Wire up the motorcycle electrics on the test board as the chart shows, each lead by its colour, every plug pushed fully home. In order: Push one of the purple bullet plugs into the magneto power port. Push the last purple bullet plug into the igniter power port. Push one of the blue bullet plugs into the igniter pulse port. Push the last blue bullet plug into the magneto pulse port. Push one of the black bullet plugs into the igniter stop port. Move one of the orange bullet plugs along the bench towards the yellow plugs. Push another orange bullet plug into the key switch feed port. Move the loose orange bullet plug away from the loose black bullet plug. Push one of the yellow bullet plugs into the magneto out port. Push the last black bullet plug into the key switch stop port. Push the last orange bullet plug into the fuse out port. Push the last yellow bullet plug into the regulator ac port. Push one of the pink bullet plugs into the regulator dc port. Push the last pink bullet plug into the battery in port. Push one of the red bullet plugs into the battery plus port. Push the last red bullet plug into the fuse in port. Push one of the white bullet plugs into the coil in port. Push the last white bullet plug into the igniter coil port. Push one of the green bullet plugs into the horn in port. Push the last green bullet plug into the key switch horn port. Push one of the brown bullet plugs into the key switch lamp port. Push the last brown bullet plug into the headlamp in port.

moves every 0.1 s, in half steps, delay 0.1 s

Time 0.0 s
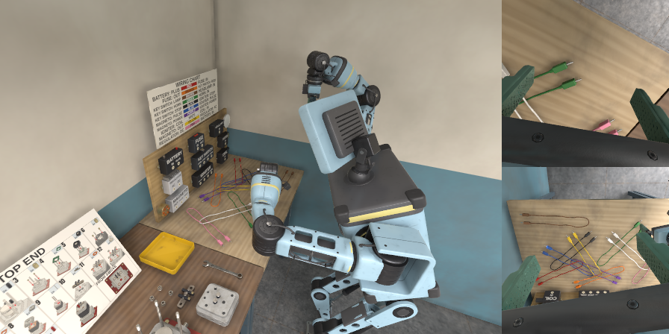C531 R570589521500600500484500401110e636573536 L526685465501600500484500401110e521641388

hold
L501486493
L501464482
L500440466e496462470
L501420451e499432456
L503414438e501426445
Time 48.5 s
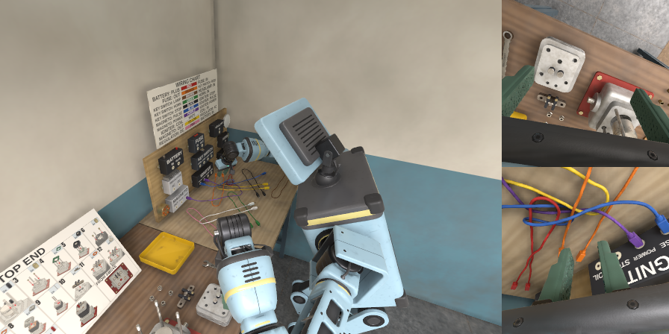C531 R470694553476590537417500445029e556656558 L497660358500600500479500402110e525634292

R574492544506556501500e530492516
R573490542504558499500e526492513
R574490541504558499500e529492514
R577496541504556499500
R574498541506556498500e531490513
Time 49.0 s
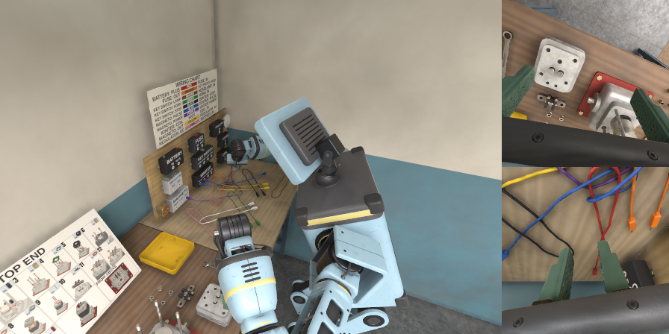C531 R491692565498588548400500496029e564655563 L497660358500600500479500402110e525634292

R574506541506558498500e528486512
R574514541506558498500e533482513
R575524538505556497500e532482512
R573528539503556498500e531484510
R569532537503554498500e530490508
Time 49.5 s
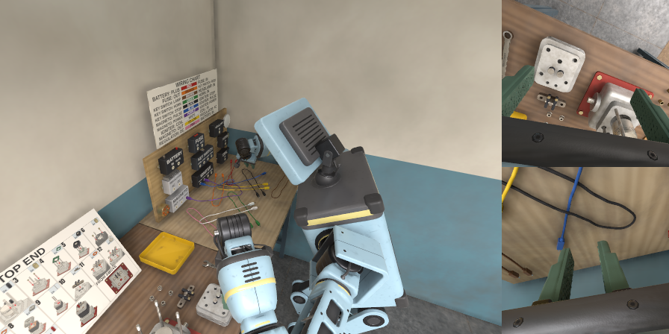C531 R511694576525585547412500548029e573651566 L497660358500600500479500402110e525634292

R562530533502548496500e526498506
R546524524502538496500e519502504
R530516516502526499500e514500503
R516506509502512499500
hold
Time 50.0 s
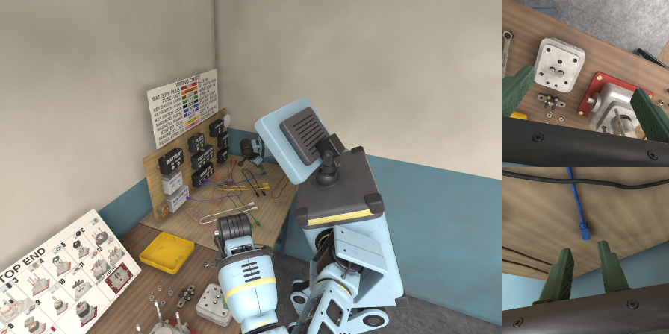C531 R526701583543583535438500578029e579650568 L497660358500600500479500402110e525634292

hold
R499500498
hold
R505510504501500497494
R514524513506502491500
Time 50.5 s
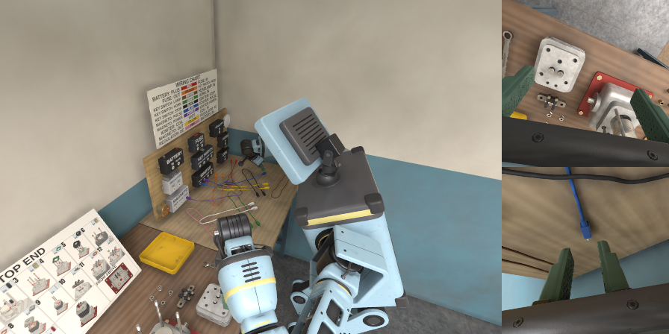C531 R527702584544583535439500579029e580650568 L497660358500600500479500402110e525634292

R521538520509504489490
R522546521511504488500
R520544518509502489500
R512534511505500494500
R505522504
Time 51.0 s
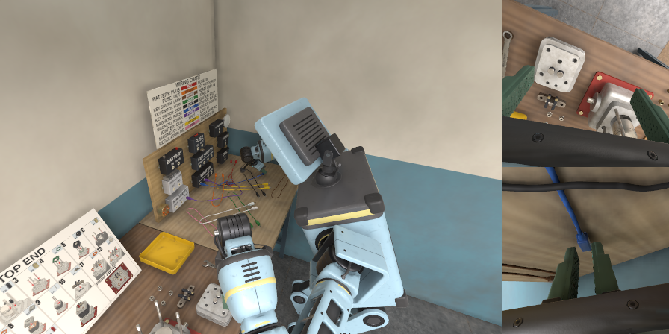C531 R532711588553575539441500580016e578653567 L497660358500600500479500402110e525634292

hold
hold
R501508502499500498484
hold
hold
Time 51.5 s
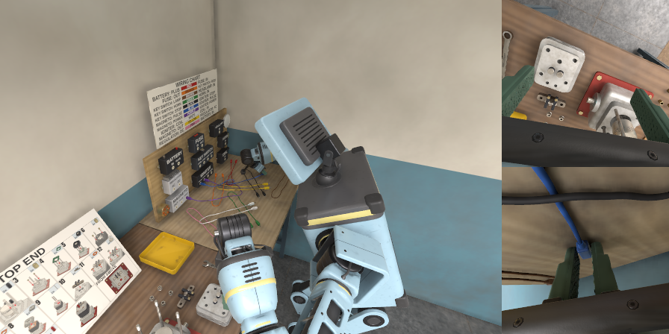C531 R532713589554574540441500580012e578654567 L497660357500600500479500402110e525634292

R501508502498500501500
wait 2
R501490502
R501472502
R500462500e505478504
R501468497e502476503
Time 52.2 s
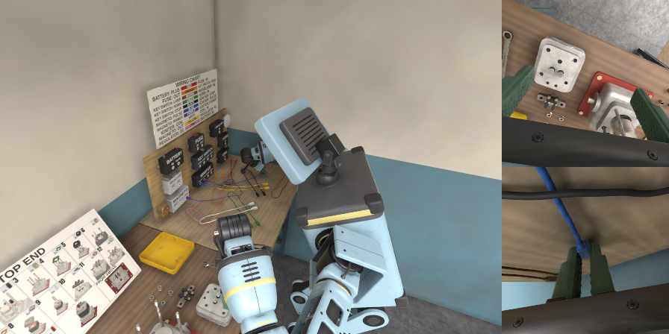C531 R533711589554574539441500580011e579653567 L496660358500600500479500402110e525634292

R502482499e504482502
R501494502
hold
hold
R484496484500490500500
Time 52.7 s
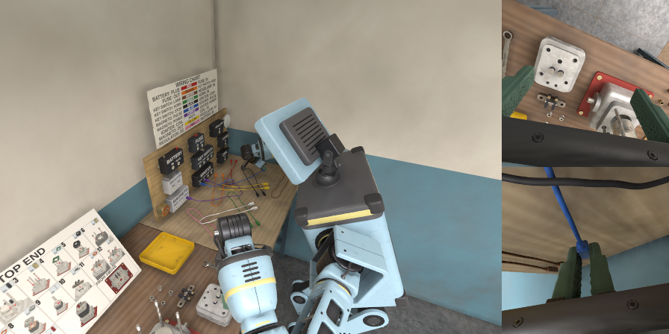C531 R533706589554574540441500580011e579650568 L497660358500600500479500402110e525634292

R466492468500478500500
R444486451500466500500e468492493
R432484440500458500500e456490489
R425482433500454500500e452490487
R422482430500452500500e447494483
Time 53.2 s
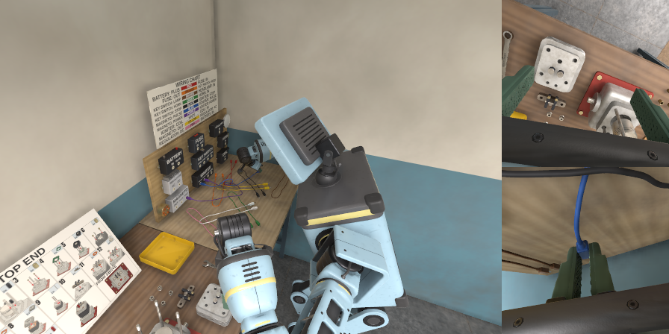C531 R522703579543574551424500564011e573649566 L497660358500600500479500402110e525634292

R422482430500452500500e449486482
R422484430500452500500e446470479
R422482430500454500500e443464474
R421482428500454500500e447474473
R423484427500452500500e448486470
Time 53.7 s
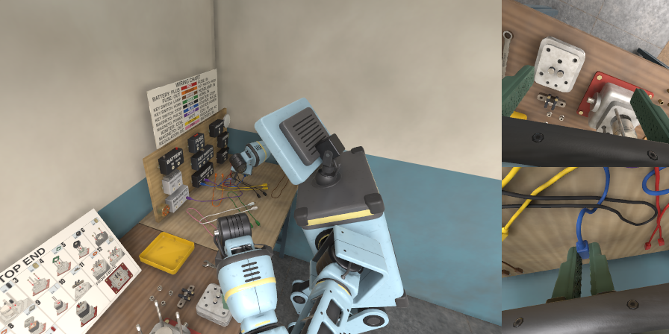C531 R500698560517574565403500524011e558643561 L497660358500600500479500402110e525634292

R423484427501452502500e454488471
R422482425501452502500e454488469
R419480425500452500500e455488466
R419484425498452501500e461488468
R421488424498452501500e464490469
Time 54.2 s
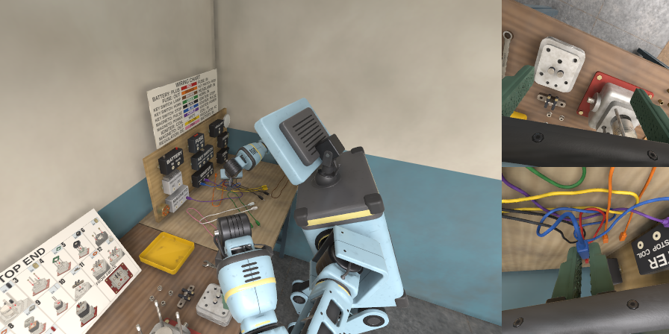C531 R478694540486574566402501479011e544639552 L497660358500600500479500402110e525634292

R421496424500452500500e461498464
R421504424500452500500e465504466
R421514424499452503500e467514467
R421524424499452503500
R423530424498452501500
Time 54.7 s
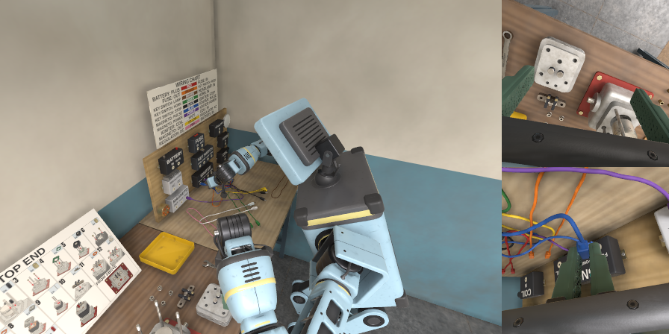C531 R456694519459574553421500438011e534639542 L497660358500600500479500402110e525634292

R424536426498452501500
R430536430498454501500e472518463
R436532435500460500500e475514464
R452524451498470501500e480514470
R467518467498480501500
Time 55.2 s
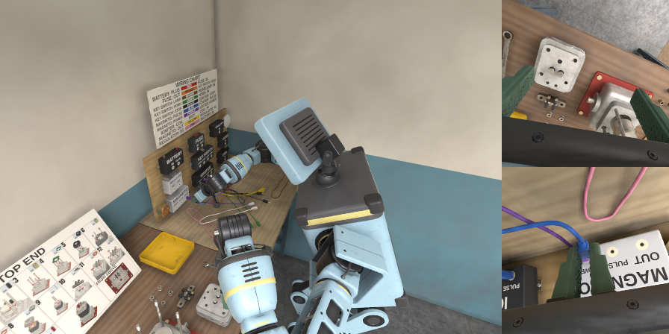C531 R436702499440574532454501411011e525645532 L497660358500600500479500402110e525634292

R484508484499488503500
R497504495
R501500502500500500500
R500500500
hold
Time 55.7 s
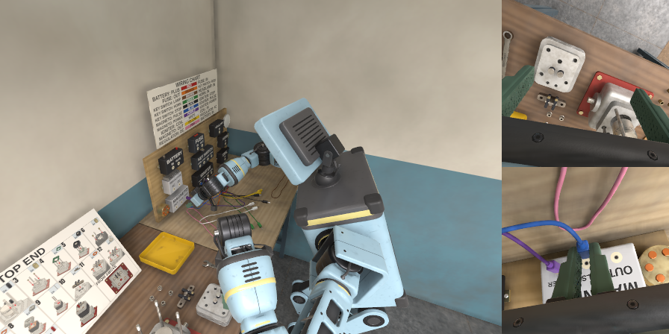C531 R432705495437573525463500407011e524646530 L497660358500600500479500402110e525634292

hold
hold
hold
hold
hold
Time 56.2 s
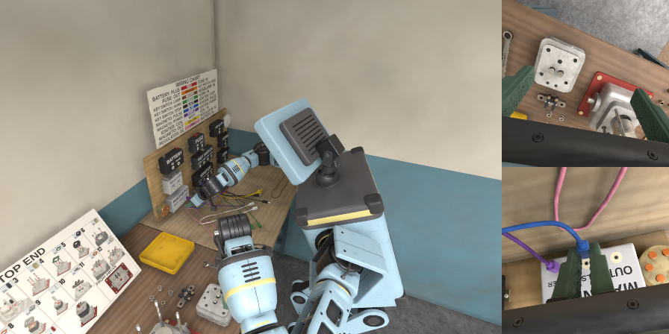C531 R432705495437573525463500407011e524646530 L497660358500600500479500402110e525634292

hold
R495494506
R489490512
R485494513
R485500510
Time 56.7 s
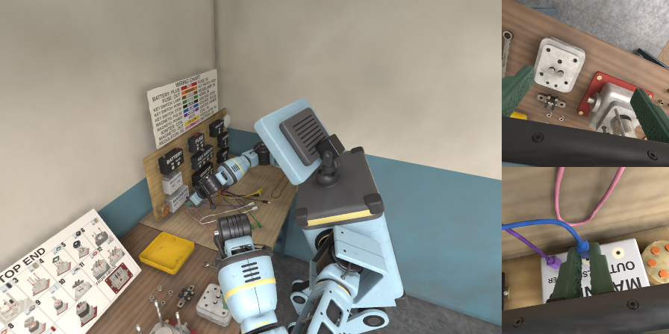C531 R430703497437573525463500407011e524646530 L497660358500600500479500402110e525634292

R484504509
R483506507
R485504506
R486500505
hold
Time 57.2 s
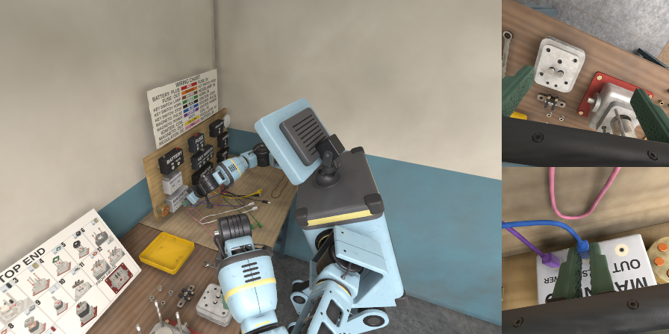C531 R426704499437573525463500407011e523647528 L497660358500600500479500402110e525634292

R494500502
hold
hold
hold
R492500503
R485500506
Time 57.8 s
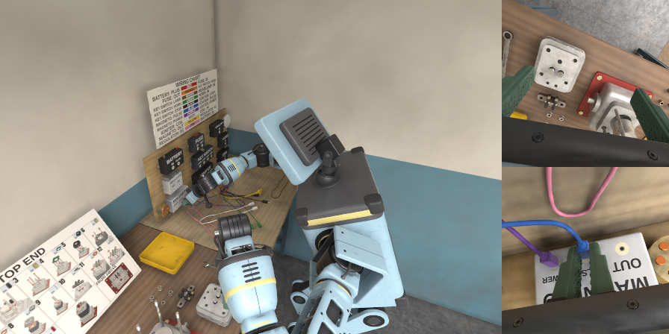C531 R425704499437574525463500407011e523647528 L497660358500600500479500402110e525634292

R478500508499500503500
R477500509501500504500
hold
R483500507
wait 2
R489500505
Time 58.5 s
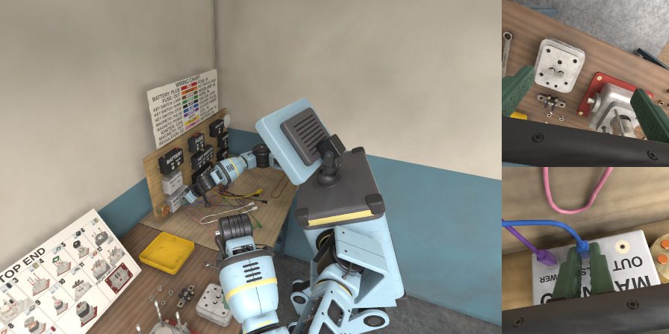C531 R424704500438574525463500407011e522648526 L497660357500600500479500402110e525634292

R496500501499500503500
R502500499e498492501
R505500497500500500500
hold
R505500497499500498515
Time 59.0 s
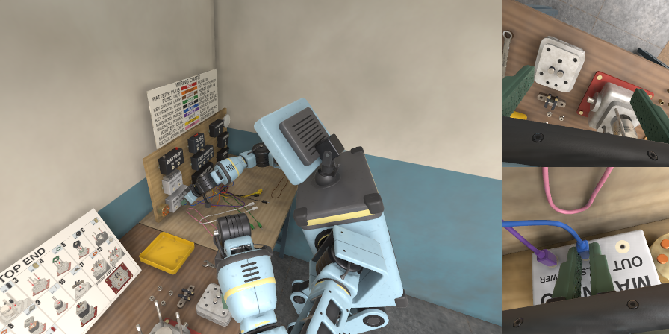C531 R424704500437574525463500407011e522646527 L496660358500600500479500402110e525634292

hold
hold
hold
R501498502
R506486498498500494500
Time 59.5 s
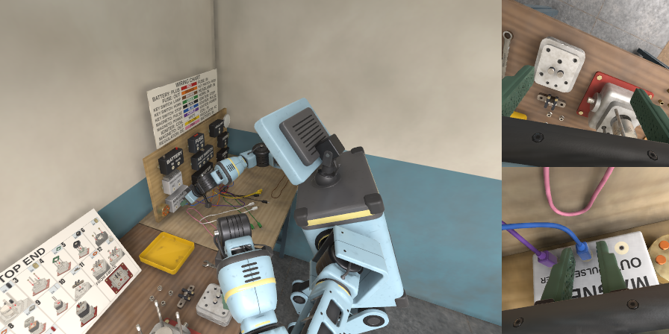C531 R425704499438574525463500407026e522646527 L497660358500600500479500402110e525634292

R513476494496500488500
R514474493493500483500
R517478493494500480500
R515482494494500480500
R515488494492500481503
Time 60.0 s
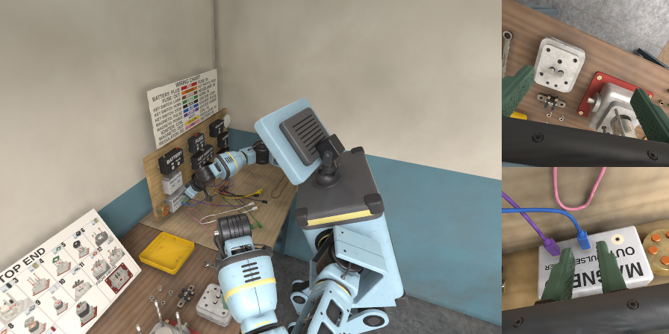C531 R428698498448583521463500407026e522643527 L497660358500600500479500402110e525634292

R511490495493500483500
R508492497495500486500
R505496497
R502498499499500498500
hold
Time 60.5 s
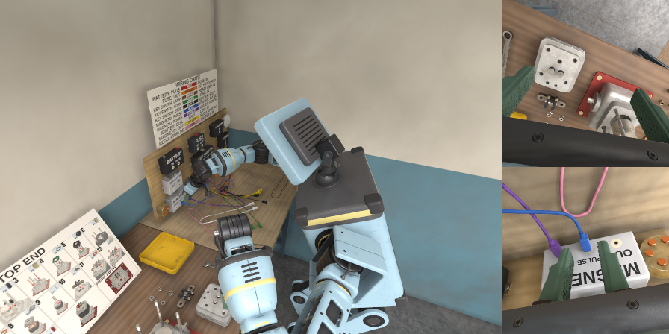C531 R431697497458589517463500407029e521641525 L497660358500600500479500402110e525634292

hold
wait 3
R511500502500486500500
R525498505500470500500
R537496508500454500500e535494558
R546496507500444500500e545494566
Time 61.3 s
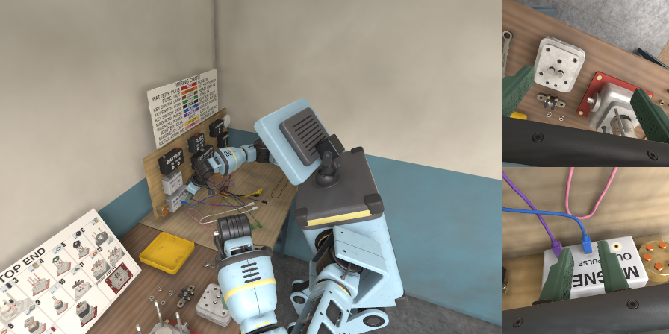C531 R433696497457589512473500404029e524641530 L496660357500600500479500402110e525634292

R551494506500440500500
R553496507500438500500
R553496507497436499500
R555494506499436498500
R556494507500436500500e544504540
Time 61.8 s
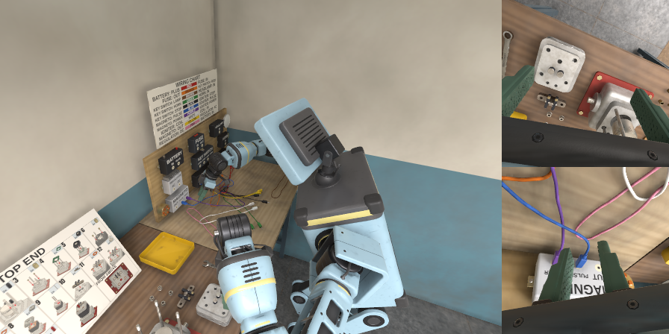C531 R447695499457589487529500404029e537642546 L497660358500600500479500402110e525634292

R556496507500438500500e540504533
R557494509500438500500e537506528
R557494509500436500500e529508521
R557496512500436500500e524508517
R557496512500436500500e519506514
